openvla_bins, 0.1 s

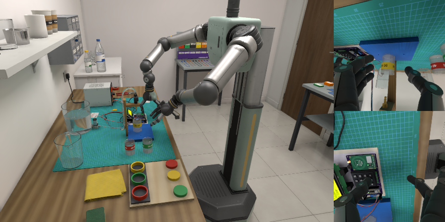R -117 0 1536, -1 91 42, 99 -6 14, 79, tips 0 -50 145, 23 102 129, 0 48 146, -23 102 130. L -79 55 1326, -72 60 35, -8 43 -90, 69, tips 0 44 145, 23 -42 147, 0 -43 147, -23 -43 146. Base. Camera 710, 1 -91 -42

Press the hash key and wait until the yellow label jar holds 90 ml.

128 127 129 128 128 128 162 128 128 128 128 128 128 128 128 128 128 128 128 128 128 128 128 128 128 141 128 128 128 128 128 128 128 128 128 128 128 128 128 128 128
